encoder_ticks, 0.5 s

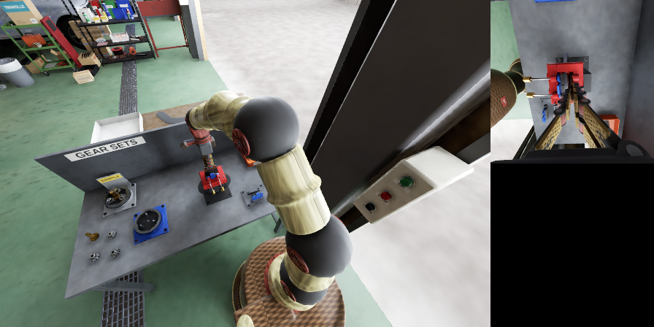R joints -17 12 27 86 0 56 103, 591 174 266, -1 0 -100, 100 7 -1, 4. Torso joints 246. Camera 50 170 931, 58 -20 -79, -32 -95 0
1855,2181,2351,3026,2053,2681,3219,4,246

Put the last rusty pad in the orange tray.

1902,2152,2310,3003,2047,2749,3169,0,246
